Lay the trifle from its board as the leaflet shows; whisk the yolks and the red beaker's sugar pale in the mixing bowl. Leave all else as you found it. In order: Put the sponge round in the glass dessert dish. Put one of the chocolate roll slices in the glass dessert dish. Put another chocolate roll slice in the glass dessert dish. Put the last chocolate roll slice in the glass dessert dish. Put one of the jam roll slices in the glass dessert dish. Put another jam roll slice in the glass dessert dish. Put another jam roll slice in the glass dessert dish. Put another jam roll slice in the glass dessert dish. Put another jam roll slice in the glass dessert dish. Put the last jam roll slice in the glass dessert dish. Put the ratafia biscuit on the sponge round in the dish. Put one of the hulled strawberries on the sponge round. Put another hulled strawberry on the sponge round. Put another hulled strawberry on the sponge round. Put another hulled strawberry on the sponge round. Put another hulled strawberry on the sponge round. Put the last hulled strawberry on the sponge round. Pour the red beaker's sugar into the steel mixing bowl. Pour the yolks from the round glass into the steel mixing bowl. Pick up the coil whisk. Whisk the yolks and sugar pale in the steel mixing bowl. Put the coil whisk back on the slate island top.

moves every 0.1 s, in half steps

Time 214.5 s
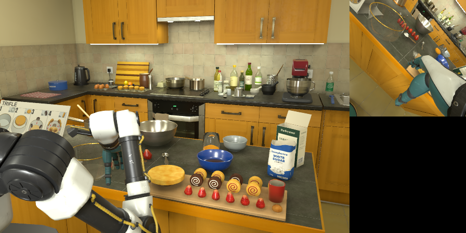C515 R449610475500600500511500599096t515488623i521606624m504606625r487607622l472604602e476621408

R497496500
R499492499
R497478497e504480496
R497460497e503462494
R496444499e500448497
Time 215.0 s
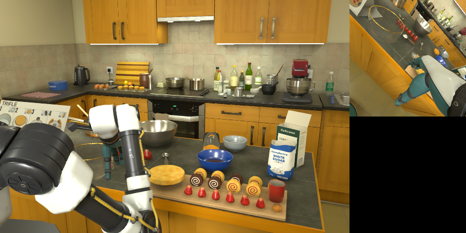C515 R449604475500600500511500599096t515488623i521606624m504606625r487607622l472604602e476617409

R496442499e501446499
R497446500e503448497
R497450500e503450494
R499454499e503454492
R499460499e503456489
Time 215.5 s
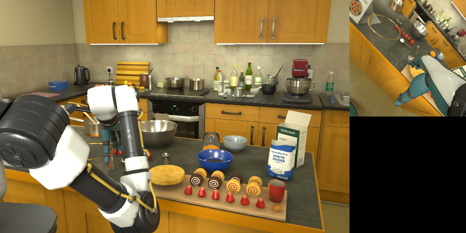C515 R449592475500600500511500599096t515488623i521606624m504606625r487607622l472604602e475604409

R497472500e502466484
R496486499
hold
hold
hold
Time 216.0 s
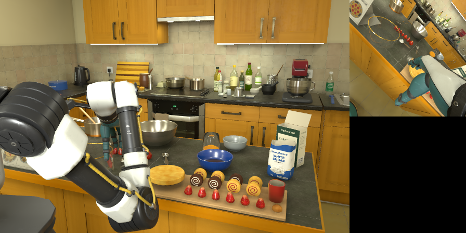C515 R449589475500600500511500599096t515488623i521606624m504606625r487607622l472604602e475600407

hold
hold
hold
R496496501501500501500
R493496504501500504500
R489498506503500509500
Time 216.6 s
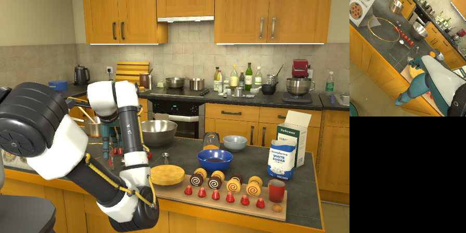C515 R449589476498600500511500599096t515488623i521606624m504606625r487607622l472604602e475600407

R486496508506502511500
R484496510507502516500
R480494511505502520500
R477494514507504524500
R473492518508504528500
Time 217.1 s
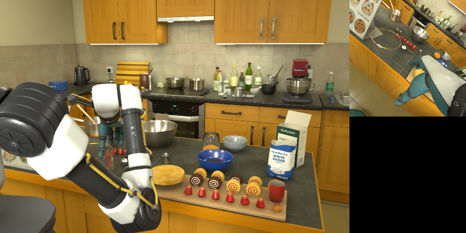C515 R444589478483598505513497599096t515488623i521606624m504606625r487607622l472604602e476600405

R470490518508504534500
R469486517507506538500
R467480518507508544500
R469476520505510548500
R470470518504510555500
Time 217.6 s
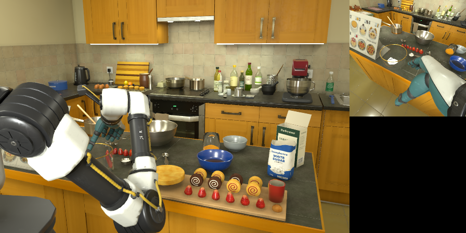C515 R435584484447584513521498598096t515488623i521606624m504606625r487607622l472604602e479600403

R473464518502512559500
R477458520499514565500
R484450521498516572500
R494444523495518578500
R508438526492520583500
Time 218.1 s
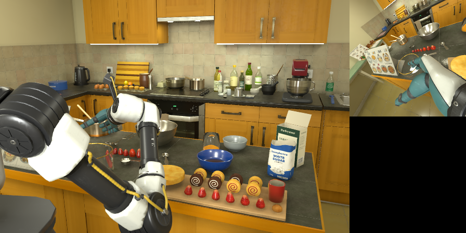C515 R430572489413545520529514595096t515488623i521606624m504606625r487607622l472604602e482600399

R525436528489522586500
R541434533489524589500
R558436539489526589500
R576442546489530592500
R592452547491532590500
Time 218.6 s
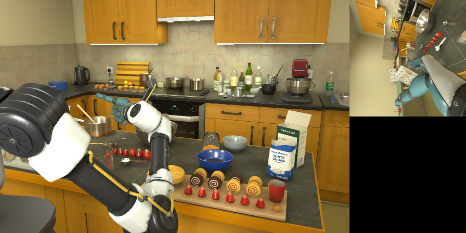C515 R445553501414470542524549584096t515488623i521606624m504606625r487607622l472604602e485599395

R609464548494534590500
R623474545496534590500
R637484539499536591500
R645488528502538591500
R650484515508538591500
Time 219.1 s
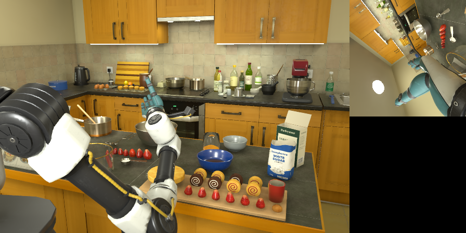C515 R482546512475425561503562578096t515488623i521606624m504606625r487607622l472604602e485600393

R651474503513536591500
R650464490520534592500
R643458477526532589500
R635458469530530588500
R625462464535528589500
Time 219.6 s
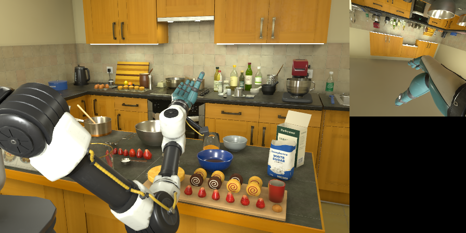C515 R519539508545423545485543589096t515488623i521606624m504606625r487607622l472604602e486598396

R609470463536524591500
R594480464537522589500
R580492464537520587500
R564504468536518585500
R548514472533516582500
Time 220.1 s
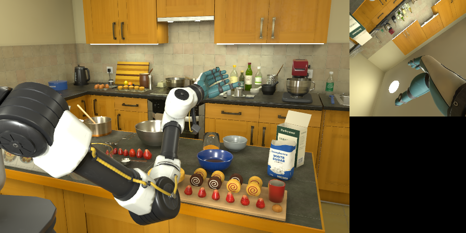C515 R546539499595472514485501599096t515488623i521606624m504606625r487607622l472604602e487593405

R534520478532516581500
R519526482529514578500
R506528489526514575500
R494532491522512571500
R486536497521512569500
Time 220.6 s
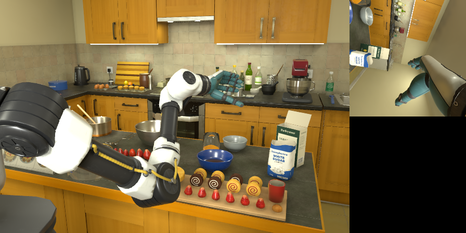C515 R551552495591542503510473596096t515488623i521606624m504606625r487607622l472604602e487587413

R477542500518510569500
R473548504514510571500
R469554508511508568500
R467554510508508562500
R467554510505510557500
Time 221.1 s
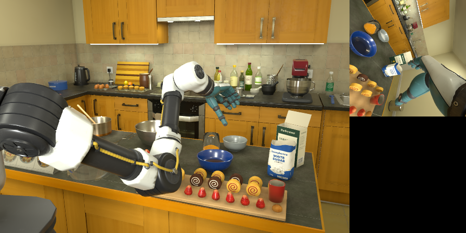C515 R543567497553585503533476591096t515488623i521606624m504606625r487607622l472604602e488583417

R469548508505510551500
R469544505504508547500
R472538503501508541500
R475534503500508537500
R477528503500508531500
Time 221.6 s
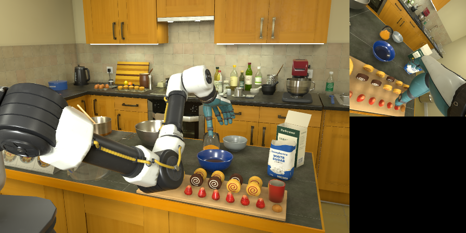C515 R535579499518598501547491588096t515488623i521606624m504606625r487607622l472604602e489581418

R479522501501506527500
R480518500500506523500
R484514498498506518500
R487508498498504513500
R490502499500502508500
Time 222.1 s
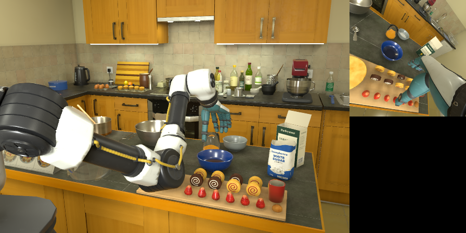C515 R531584499502600500552499586096t515488623i521606624m504606625r487607622l472604602e489580418

R493498499
hold
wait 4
R494494497
hold
R496494496
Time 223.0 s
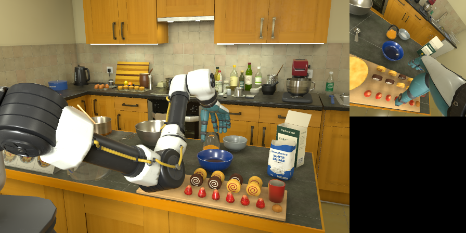C515 R530584499500600500552500585096t515488623i521606624m504606625r487607622l472604602e490580418

hold
hold
Rt503498500i500503499m500503500r500503499l499502499
Rt501488495i502508496m500516495r498516493l498504498
Rt501483492i502507497m500517495r497516493
Rt500484492i502507497m500516494r497515492
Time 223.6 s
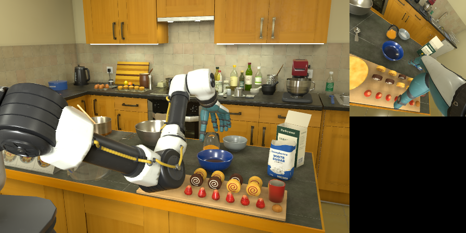C515 R530584499500600500552500585096t517478619i522610623m504619622r486620616l470607601e490580417

Ri501507497m500513494r498515491
Ri501507497m500511495r499513491
Ri501506496m500508496r499510492
Ri501506496m500506498r499506495
Ri501506496m500505498
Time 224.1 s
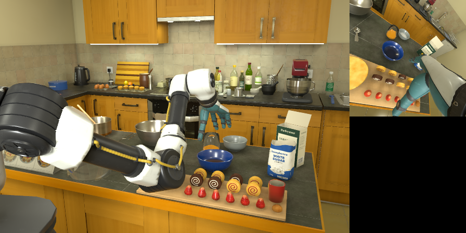C515 R530584499500600500552500585096t517469614i524617619m504636615r483637604l470607601e490580417

Ri500507496m500504498
Rm500505498
Ri500506496
Ri501506496
Ri501506496
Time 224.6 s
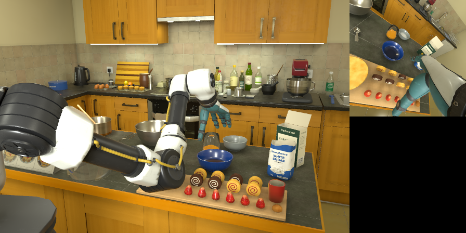C515 R530584499500600500552500585096t517469614i524624615m504643612r483639603l470607601e490580417

Ri501506496 B501503499
Ri501506496 B505512498
Ri501506495 B510524496
Ri500505495 B515536493
Ri500506494 B518545492
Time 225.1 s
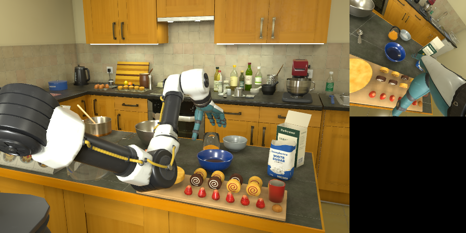C515 R523584501500600501553500585096t517469614i525634608m504643612r483639603l470607601e480581422

Ri500505495 B521552491
B523557490
B523556489
B522552490
R504498496 B519546492
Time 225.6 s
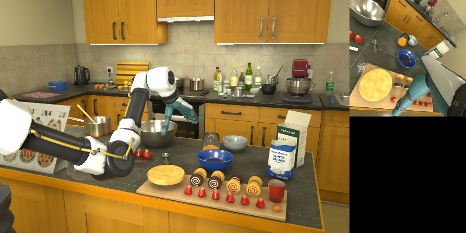C515 R498584513500600500556500583096t517469614i525638603m504643612r483639603l470607601e455580433

B515537493
B510525495
B505513498
hold
hold
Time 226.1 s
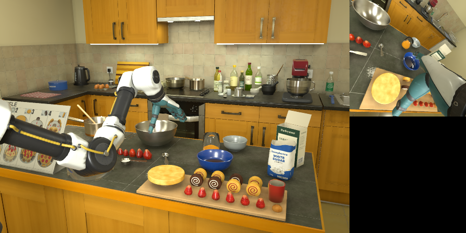C515 R489584517500600500557500582096t517469614i525638603m504643612r483639603l470607601e445580438

hold
hold
hold
hold
hold
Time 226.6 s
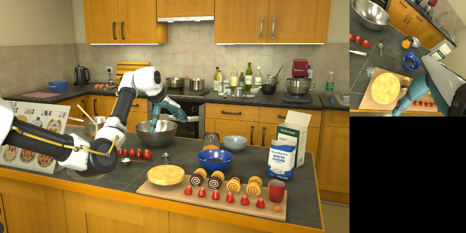C515 R490584517500600500557500582096t517469614i525638603m504643612r483639603l470607601e444580439

hold
R500500497
R497516497
R496536499
R497564497
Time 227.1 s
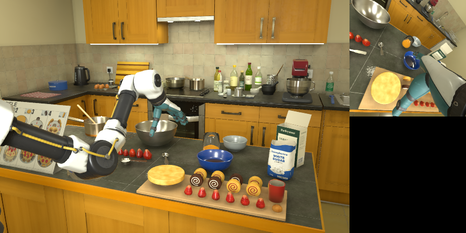C515 R490586517500600500557500582096t517469614i525638603m504643612r483639603l470607601e444582437

R500580497
R501576496
R501554496
R500526497
R497508497
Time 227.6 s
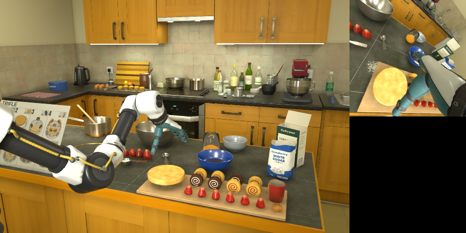C515 R491604516500600500557500582096t517469614i525638603m504643612r483639603l470607601e443588431

hold
hold
hold
R492528494
R486564491500502500500
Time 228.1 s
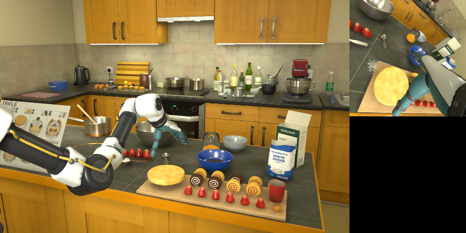C515 R490608516500600500558500582096t517469614i525638603m504643612r483639603l470607601e442589431

R483592489l500501499
R486594489
R489582491
R493562496
R497540500
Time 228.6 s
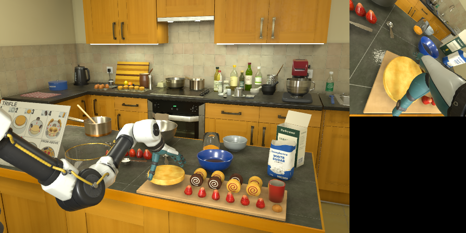C515 R488629514500600500558500581096t517469614i525638603m504643612r483639603l471605602e438597425

R499526499
R499510499
hold
Rl499504497
hold
Rl499504497
Rt499504503m500490507l499504497
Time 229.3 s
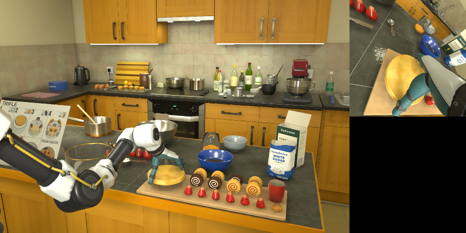C515 R488631514500600500558500581096t517469614i525638603m504642612r483639603l471606601e437597425

Rt499515507m500486509l499504497
Rt498520508m500486509l499504497
Rt494523506m500485508l499504497
Rt491525507l499502498
Rt495523507m500484508
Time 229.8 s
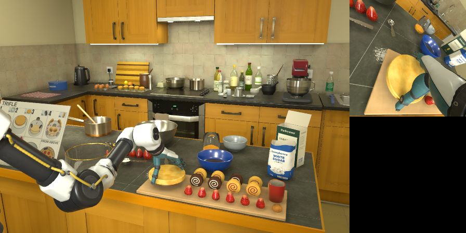C515 R488631514500600500558500581096t512482619i525638603m503635617r483639603l471606601e437597425

Rt506519507
Rt509517506m500482509l500502499
Rt510516505
Rt507514504m501484508
hold
